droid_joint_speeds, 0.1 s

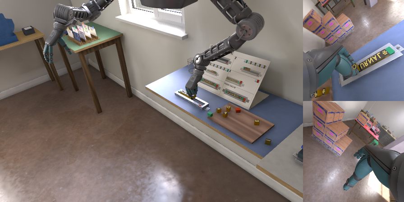R joints 37 46 -37 108 36 -78 39, 583 -254 431, 0 0 -100, 100 0 0, 96, tips 15 -12 123, 21 106 124, 4 106 125, -13 107 122. L joints -12 51 -84 106 -42 -56 102, 52 191 49, -17 3 -99, -97 15 17, 10, tips 15 -29 124, 15 -63 126, 7 -45 62, -10 -43 56. Torso joints 668. Base. Camera 1063 957 891, -54 -63 -56, -68 72 -14

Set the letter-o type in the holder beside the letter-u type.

[0.00, 0.00, 0.00, 0.00, 0.00, 0.00, 0.00, 0.00, 0.000, 0.000, 0.000, 0.000, 0.000, 0.000, 0.000, 0.000, 0.000, 0.000, 0.000, 0.000, 0.00, -0.01, 0.00, -0.02, -0.01, 0.01, 0.01, 1.00, 0.000, 0.000, 0.000, 0.000, 0.000, 0.000, 0.000, 0.000, 0.000, 0.000, 0.000, 0.000, 0.000, 0.000, 0.000, 0.00]
